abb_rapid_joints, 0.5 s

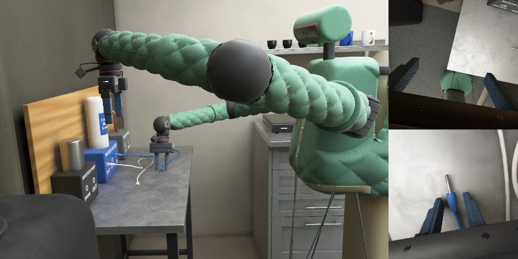R joints 64 61 -71 110 88 -75 -39, 724 -298 15, 3 31 -95, 99 -10 0, 33. L joints 113 47 -96 98 -73 98 -128, 784 244 362, 0 0 -100, 0 -100 0, 110. Torso joints 648. Base. Camera 521 1230 523, 3 -98 -21, -100 -2 -4
T_ROB_R: MoveAbsJ [63.5,61.2,-71.1,109.6,87.8,-75.0,-39.3], vmax, fine, tool0;
T_ROB_R: g_MoveTo 33.4;
T_ROB_L: MoveAbsJ [112.8,46.6,-96.4,98.1,-73.5,97.6,-128.2], vmax, fine, tool0;
T_ROB_L: g_MoveTo 110.0;
Set_torso [648.5];
Set_base [0.0,0.0,0.0];

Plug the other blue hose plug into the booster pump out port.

T_ROB_R: MoveAbsJ [63.5,61.1,-71.1,109.6,87.8,-75.1,-39.2], vmax, fine, tool0;
T_ROB_R: g_MoveTo 0.0;
T_ROB_L: MoveAbsJ [112.7,46.6,-96.4,98.1,-73.5,97.7,-128.2], vmax, fine, tool0;
